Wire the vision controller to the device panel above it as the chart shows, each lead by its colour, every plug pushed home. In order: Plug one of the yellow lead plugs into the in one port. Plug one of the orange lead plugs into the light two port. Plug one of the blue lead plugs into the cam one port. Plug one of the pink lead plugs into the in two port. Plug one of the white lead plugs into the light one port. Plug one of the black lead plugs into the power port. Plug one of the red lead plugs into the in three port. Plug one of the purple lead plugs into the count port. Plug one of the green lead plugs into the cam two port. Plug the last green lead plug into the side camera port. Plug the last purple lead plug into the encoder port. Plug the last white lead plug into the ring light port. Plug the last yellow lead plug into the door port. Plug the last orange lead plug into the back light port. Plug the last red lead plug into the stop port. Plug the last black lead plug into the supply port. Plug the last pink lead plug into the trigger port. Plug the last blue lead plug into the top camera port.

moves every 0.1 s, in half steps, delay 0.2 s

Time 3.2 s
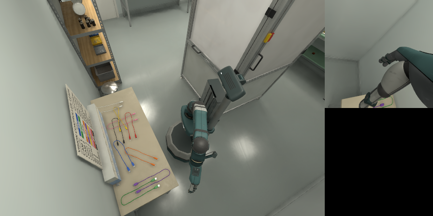C558 R544720278501600500478500402096t515488623i521606624m504606625e563709384

hold
Rm500498500
Ri498500500m500481499
Ri496500500m500456485
Ri495500500m501446462
Rm502460457
Ri498500500m502483470
Rm501496488
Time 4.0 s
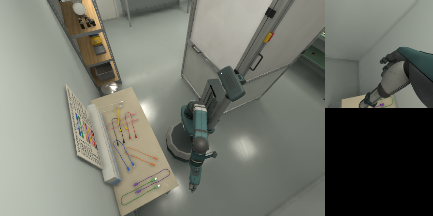C558 R544720278501600500478500402073t515488623i516604624m505548590e563709384

Rm500499494
Rm500500495
R500496500
R500486500e500486500
R500472500e501468502
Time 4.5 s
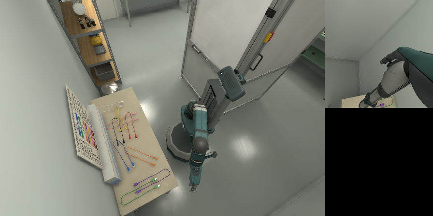C558 R544720278501600500478500402072t515488623i516605624m506544575e562710383

R501458502e501458502
R501448502e500462494
R500446500e498466490
R500454500e498462494
R500460500e500460500
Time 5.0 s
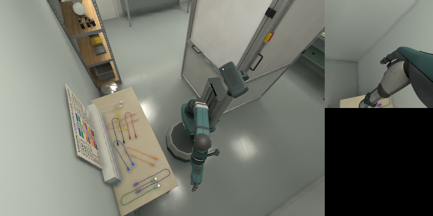C558 R544708278501600500478500402072t515488623i516606624m506544574e562701382

R500460500e500460500
R500458500e500460500
R498460501e501458502
R498462501e501456504
R500458500e501456502
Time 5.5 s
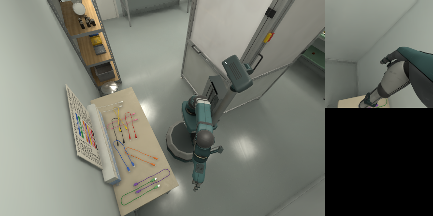C558 R544697278501600500478500402072t515488623i516606624m506544574e562690382

R500456500e500456500
R500460500e501454504
R501468502e502450510
R501480502e502464510
hold
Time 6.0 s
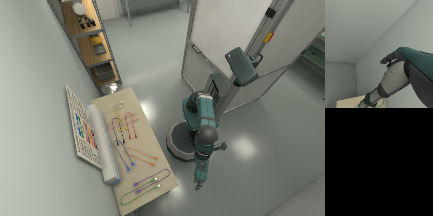C558 R544687277501600500478500402072t515488623i516606624m506544574e562677383

hold
hold
hold
R481516497498504501500t500504501i500496501
R458536493496508501500t500512501i500489501
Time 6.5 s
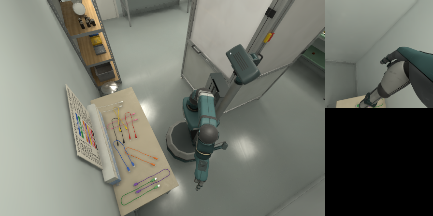C558 R544686278501600500478500402072t515488623i516606624m506544574e563675384

R431554493496512501500t500512501i500487501
R410566495494514502500t500511499i500487495
R396574505493516503500t500510493i500487487
R389574514493518503500t500512486i500488483
R384572527494520502500t501511484i501490488
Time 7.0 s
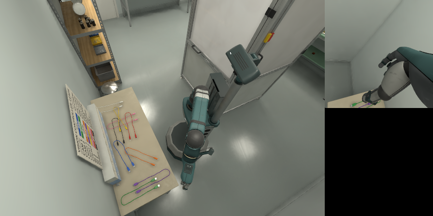C558 R525701276499600496467496406044t515505623i516584619m506544574e558673388

R384570538494520502500t501511489i501490495
R386568548493520505500t500507497i500500499
R389568555493520505500t500509497i501494498m500500498
R392566565495522504500t500504499i500496500m500500501
R394564570497522503500m500500501
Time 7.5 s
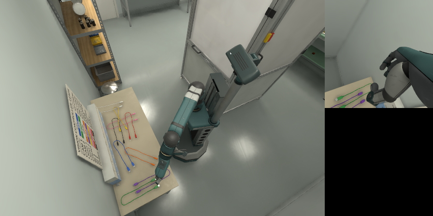C558 R496720285496599491451490414023t516521608i517573607m506544574e552672394

R398562579497522503500i500499501m500500501
R405560585495522504500t501501500
R410560592495522504500t501505498i501494498m500500498
R416558598498522505500t500501500i500501500m500500499
R421556605498522505500i500502500m500500501
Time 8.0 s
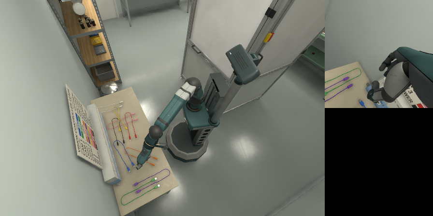C558 R470737305491599488435485426016t517525606i517568607m506544574e547670401

R427556609498522505500m500500501
R433554613498522505500t500499500
R441552616498522505500
R449552621500522504500
R455550625500524504500
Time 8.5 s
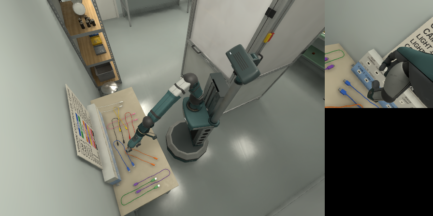C558 R452752333484598487422480441017t517524606i517570607m506543574e544669409

R462548627498524505500
R471546628500524504500
R479544627500522504500
R485540620500522504500
R491532601501518502500
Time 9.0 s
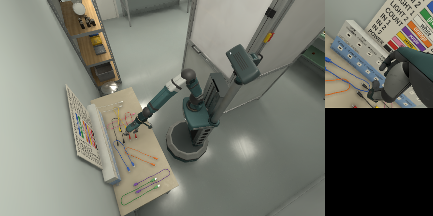C558 R443765366478597489412476459017t517524606i517570607m506543574e542668416

R495522573501514502500
R495512541
R498504516
R498500505
hold
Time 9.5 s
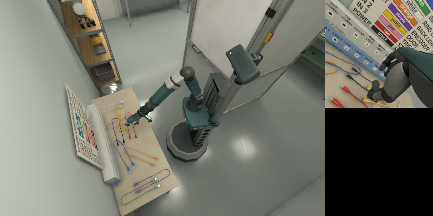C558 R442770381476597491409474469017t517524606i517570607m506543574e541667420

hold
hold
R516500481500496500500
R535500458500490500500
R555500437500484500500
R569504419500478500500
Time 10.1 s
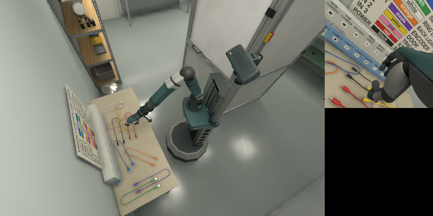C558 R444770379476597491409474467017t517524606i517570607m506543574e543667419

R577512407500474500500
R581518401500474500500
R584526398499472498500
R586530397499472498500
R584534398499472498500
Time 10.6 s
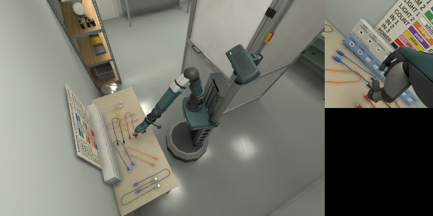C558 R463773357478597487419474448017t517524606i517570607m506543574e547666414

R584538398497472499500
R580544404497474499500
R575546412499476498500
R562540428499480498500
R546530447498486501500
